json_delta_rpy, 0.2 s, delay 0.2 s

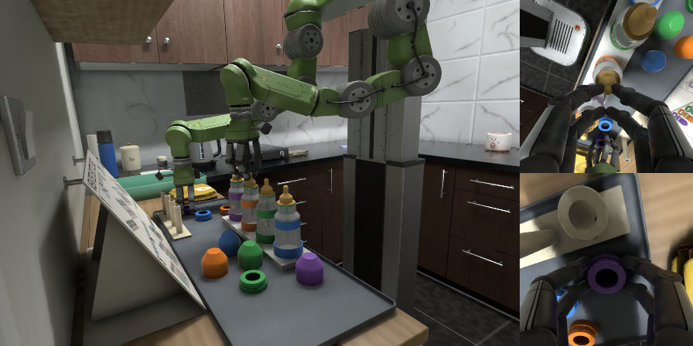R 560 -227 19, 0 0 -100, -29 -96 0, 40, tips 19 -27 147, 18 28 147, -18 29 147, -18 -28 147. L 456 28 172, 0 0 -100, 91 41 0, 7, tips 18 13 147, 18 -10 147, -18 -7 146, -18 7 146. Base. Camera 804 759 354, -46 -86 -22, -87 48 -5

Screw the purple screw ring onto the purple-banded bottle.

{"right": {"position": {"x": -0.4, "y": 0.5, "z": 4.2}, "rotation": {"roll": 0.0, "pitch": 0.1, "yaw": 0.2}, "grip": 0.18, "ring": {"ring_x": 0.0, "ring_y": 0.9, "ring_z": -0.3}}, "left": {"position": {"x": 1.5, "y": 0.8, "z": 17.2}, "rotation": {"roll": 0.0, "pitch": -0.2, "yaw": 0.5}, "grip": 0.11, "thumb": {"thumb_x": 0.0, "thumb_y": 3.8, "thumb_z": 0.3}, "index": {"index_x": 0.0, "index_y": -4.3, "index_z": 0.3}, "middle": {"middle_x": 0.0, "middle_y": -4.9, "middle_z": 0.1}, "ring": {"ring_x": 0.0, "ring_y": 4.9, "ring_z": 0.1}}}
